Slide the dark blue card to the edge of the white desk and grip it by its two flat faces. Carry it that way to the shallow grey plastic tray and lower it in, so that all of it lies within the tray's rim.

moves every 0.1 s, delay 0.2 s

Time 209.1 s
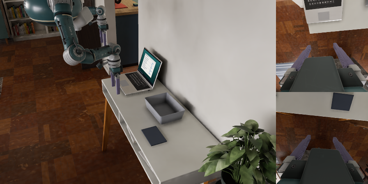C531 R468675546500600500537500407080e428606508 L436658678500600500537500407080e381597679

hold
R506496499501500499500 L498499499
R515489498501500497500 L495497498
R526480497502500494500 L491495496
R536473496503500492500 L488494496
R541469494503500492500 L486493495
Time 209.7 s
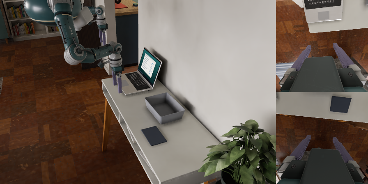C531 R473671545504600502537500407080e430605507 L435657677500600500537500407080e379596680

R542467494503500492500 L486493495
R542467494503500491500 L486493494
R543467494503500491500 L486493495
R543467495504500491500 L486492495
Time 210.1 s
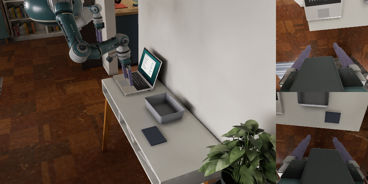C531 R490657543516599506537500407080e437601505 L429654675500600500537500407080e373594681

R542467495504500491500 L486492494
R543467494504500490500 L485492494
R543467494503500490500 L486493495
R542467494503500491500 L486493495
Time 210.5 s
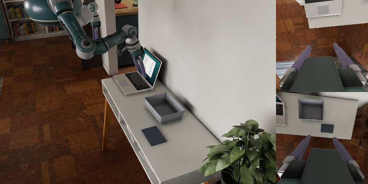C531 R508644541528595512537501407080e444596506 L423651673500600500537500407080e368591683

R542467495503500491500 L486493494
R542467495503500491500 L486492494
R542467495503500490500 L486492495
R536472495503501492500 L488494496
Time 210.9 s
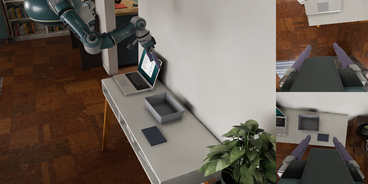C531 R525630539540590516537500407080e452591509 L417648671500600500537500407080e363586685

R526480496502501494500 L491496497
R515488498501500496500 L495498497
L498499499
hold
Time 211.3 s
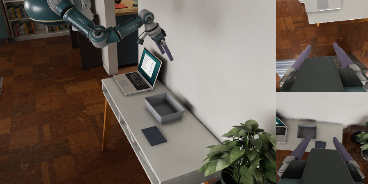C531 R537621537547586519537500407080e457587512 L413646669500600500537500407080e360582686

R500500500
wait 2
R500503500 L500503500
R500508500e500508501 L500507500e500507500
R500513500e500514501 L499513500e500513500
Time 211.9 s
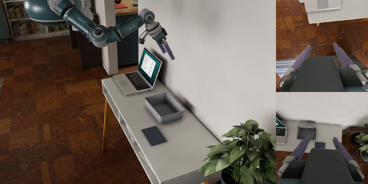C531 R537621537548586519537500407080e457587512 L413646669500600500537500407080e360582686

R500518500e501519500 L499517500e500518501
R500521500e500522500 L500521500e500522500
R500526500e499524500 L500526500e500525499
R500528500e499524500 L500528500e500525498
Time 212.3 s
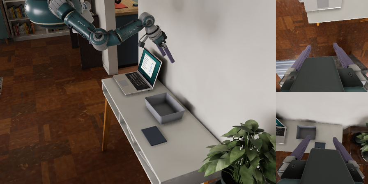C531 R537627537548586519537500407080e457594513 L413652669500600500537500407080e360589686

R500526500e499523500 L500526499e500524499
R500522500e500522500 L500522500e500522500
R500521500e500522500 L500521501e500521500
R500520500e500521500 L500520500e500520501
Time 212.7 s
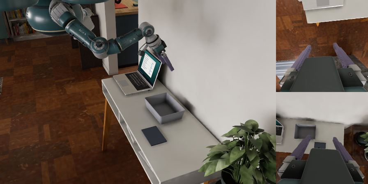C531 R537638537548586519537500407080e457604513 L413663669500600500537500407080e360599686

R500522500e500522500 L501522500e500522500
R500521500e500521500 L500521500e500521500
R500522500e500521500 L500522500e500522500
R500521500e500521500 L500521500e500521500
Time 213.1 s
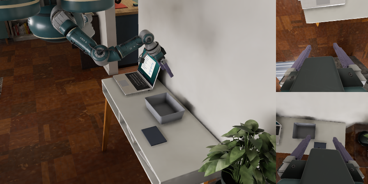C531 R537647537548586519537500407080e457613513 L413672669500600500537500407080e360608686

R500520500e500521500 L500520500e500521500
R500521500e500521500 L500521500e500521500
R500520500e500521500 L500521500e500520500
R500521500e500521500 L500521500e500521500
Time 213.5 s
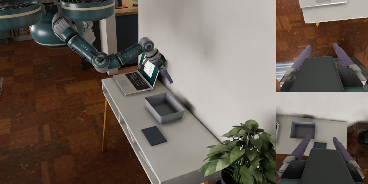C531 R537655537548586519537500407080e457622513 L413680669500600500537500407080e360617686

R500522500e500521500 L500521500e500521500
R500520500e500521500 L500520500e500521500
R500520500e500521500 L500521500e500521500
R500521500e500522500 L500522500e500522500
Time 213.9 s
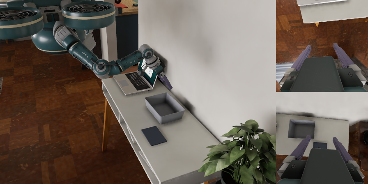C531 R537664537548586519537500407080e457630513 L413689669500600500537500407080e360625686

R500522500e500522500 L500521500e500522500
R500521500e500521500 L500520500e500521500
R500521500e500521500 L500521500e500521500
R500520500e500521500 L500520500e500520501
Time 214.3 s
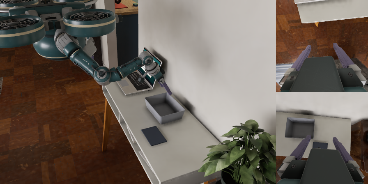C531 R537673537548586519537500407080e457639513 L413698669500600500537500407080e360634686

R500516500e501519499 L500516500e500518502
R500510500e501514499 L500510500e500513502
R500505500 L500505500
hold
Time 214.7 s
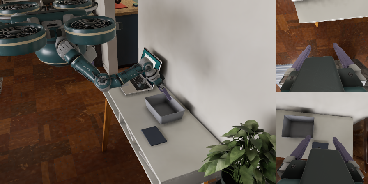C531 R537680537548586519537500407080e457647512 L413705669500600500537500407080e360642686

hold
hold
hold
hold
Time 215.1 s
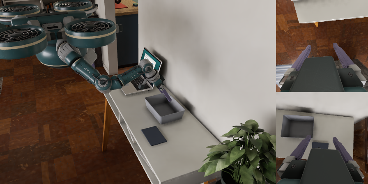C531 R537681537548586519537500407080e458647513 L413706669500600500537500407080e360642686

R500502500 L500502500
R500506500e500506500 L500506500e500506500
R500511500e500512500 L500511500e500512500
R500516500e500517500 L500516500e500517500
R500519500e500519500 L500520500e500520500
